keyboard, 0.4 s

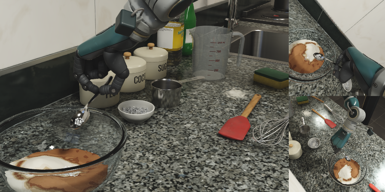R -74 257 623, -2 99 11, -93 -6 37, 0, tips 18 37 106, 19 53 108, 6 45 64, -10 43 57, -22 41 51. Camera 391, 1 38 92, 100 -2 0

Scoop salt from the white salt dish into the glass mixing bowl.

> a6 r11 s11 i14 l7
